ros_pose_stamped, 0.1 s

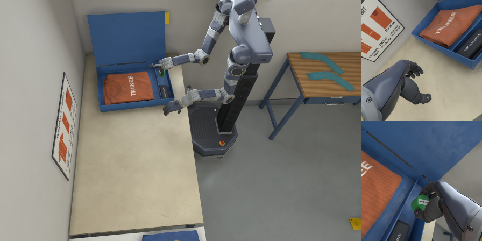R 480 -79 921, 0 0 -100, 9 -100 0, 38, tips 15 23 124, 21 75 126, 4 77 125, -12 71 122, -28 73 109. L 431 270 927, 0 0 -100, -98 17 0, 63, tips 15 -8 125, 21 -86 126, 4 -85 126, -13 -86 122, -28 -88 109. Base. Camera 643 1292 2462, -14 -52 -84, -99 11 10
right_pose: {position: {x: 0.4797, y: -0.0791, z: 0.9206}, orientation: {x: -0.999, y: -0.046, z: 0.001, w: 0.001}}
right_gripper: {position: 0.0383}
right_thumb: {thumb_x: 0.0154, thumb_y: 0.0229, thumb_z: 0.1239}
right_index: {index_x: 0.0210, index_y: 0.0752, index_z: 0.1255}
right_middle: {middle_x: 0.0039, middle_y: 0.0771, middle_z: 0.1253}
right_ring: {ring_x: -0.0123, ring_y: 0.0709, ring_z: 0.1219}
right_little: {little_x: -0.0276, little_y: 0.0728, little_z: 0.1092}
left_pose: {position: {x: 0.4312, y: 0.2699, z: 0.9270}, orientation: {x: -0.643, y: 0.766, z: 0.000, w: 0.002}}
left_gripper: {position: 0.0627}
left_thumb: {thumb_x: 0.0151, thumb_y: -0.0079, thumb_z: 0.1247}
left_index: {index_x: 0.0208, index_y: -0.0859, index_z: 0.1260}
left_middle: {middle_x: 0.0041, middle_y: -0.0853, middle_z: 0.1255}
left_ring: {ring_x: -0.0128, ring_y: -0.0862, ring_z: 0.1216}
left_little: {little_x: -0.0275, little_y: -0.0885, little_z: 0.1091}
base: {forward: 0.0000, left: 0.0000, turn_left: 0.000}

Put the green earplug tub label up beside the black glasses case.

right_pose: {position: {x: 0.4792, y: -0.0788, z: 0.9153}, orientation: {x: -0.999, y: -0.048, z: 0.002, w: 0.000}}
right_gripper: {position: 0.0233}
right_thumb: {thumb_x: 0.0162, thumb_y: 0.0399, thumb_z: 0.1198}
right_index: {index_x: 0.0204, index_y: 0.0634, index_z: 0.1233}
right_middle: {middle_x: 0.0042, middle_y: 0.0705, middle_z: 0.1239}
right_ring: {ring_x: -0.0123, ring_y: 0.0710, ring_z: 0.1218}
right_little: {little_x: -0.0275, little_y: 0.0730, little_z: 0.1091}
left_pose: {position: {x: 0.4311, y: 0.2701, z: 0.9269}, orientation: {x: -0.643, y: 0.766, z: 0.000, w: 0.002}}
left_gripper: {position: 0.0628}
left_thumb: {thumb_x: 0.0152, thumb_y: -0.0074, thumb_z: 0.1247}
left_index: {index_x: 0.0208, index_y: -0.0858, index_z: 0.1261}
left_middle: {middle_x: 0.0042, middle_y: -0.0859, middle_z: 0.1255}
left_ring: {ring_x: -0.0128, ring_y: -0.0864, ring_z: 0.1216}
left_little: {little_x: -0.0274, little_y: -0.0880, little_z: 0.1091}
base: {forward: -0.0001, left: 0.0000, turn_left: 0.000}
